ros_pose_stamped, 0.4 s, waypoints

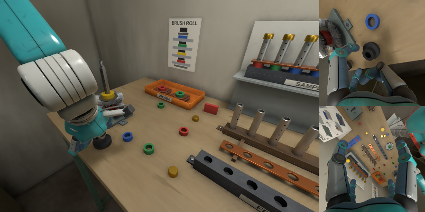R 354 -271 559, 0 0 -100, 0 100 0, 126, tips 0 -73 123, 72 0 123, 0 72 123, -72 0 123. L 319 316 47, 30 32 -90, 6 -95 -32, 8, tips 0 -23 85, 45 0 124, 0 -45 123, -19 0 91. Base. Head 28 31. Camera 155 42 310, 75 40 -52, 47 -88 0
right_pose: {position: {x: 0.3541, y: -0.2705, z: 0.5589}, orientation: {x: 0.001, y: -1.000, z: 0.001, w: 0.002}}
right_gripper: {position: 0.1261}
right_thumb: {thumb_x: 0.0000, thumb_y: -0.0726, thumb_z: 0.1232}
right_index: {index_x: 0.0724, index_y: 0.0000, index_z: 0.1233}
right_middle: {middle_x: 0.0000, middle_y: 0.0724, middle_z: 0.1233}
right_ring: {ring_x: -0.0724, ring_y: 0.0000, ring_z: 0.1233}
left_pose: {position: {x: 0.3190, y: 0.3161, z: 0.0474}, orientation: {x: -0.974, y: -0.005, z: -0.154, w: 0.165}}
left_gripper: {position: 0.0081}
left_thumb: {thumb_x: 0.0000, thumb_y: -0.0232, thumb_z: 0.0851}
left_index: {index_x: 0.0449, index_y: 0.0000, index_z: 0.1236}
left_middle: {middle_x: 0.0000, middle_y: -0.0447, middle_z: 0.1233}
left_ring: {ring_x: -0.0193, ring_y: 0.0000, ring_z: 0.0907}
base: {forward: 0.0000, left: 0.0000, turn_left: 0.000}
head: {pan: 0.486, tilt: 0.549}

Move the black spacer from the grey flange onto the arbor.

right_pose: {position: {x: 0.3539, y: -0.2706, z: 0.5588}, orientation: {x: 0.001, y: -1.000, z: 0.001, w: 0.002}}
right_ring: {ring_x: -0.0723, ring_y: 0.0000, ring_z: 0.1233}
left_pose: {position: {x: 0.3193, y: 0.3162, z: 0.0148}, orientation: {x: -0.973, y: 0.004, z: -0.159, w: 0.166}}
left_gripper: {position: 0.0088}
left_thumb: {thumb_x: 0.0000, thumb_y: -0.0237, thumb_z: 0.0856}
left_index: {index_x: 0.0450, index_y: 0.0000, index_z: 0.1235}
left_middle: {middle_x: 0.0000, middle_y: -0.0452, middle_z: 0.1239}
left_ring: {ring_x: -0.0197, ring_y: 0.0000, ring_z: 0.0905}
head: {pan: 0.483, tilt: 0.549}
